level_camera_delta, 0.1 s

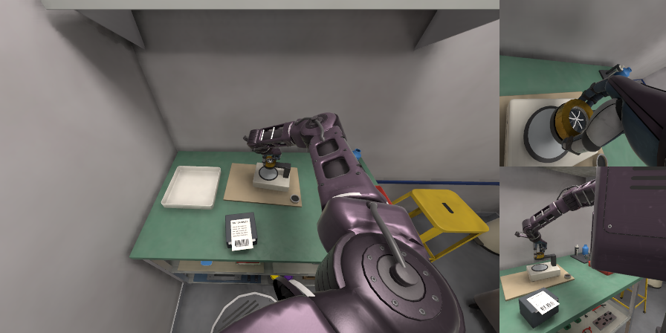R 96 560 560, 0 100 0, 80 0 60, 53, tips 12 5 105, 20 70 106, 5 71 106, -8 34 55, -18 33 50. Base. Head -33 47. Camera 715, 0 73 68, 100 0 0

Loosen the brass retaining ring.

R499501500500500500485t501521498i499492499m500493498r500500498l500501499 B500500500
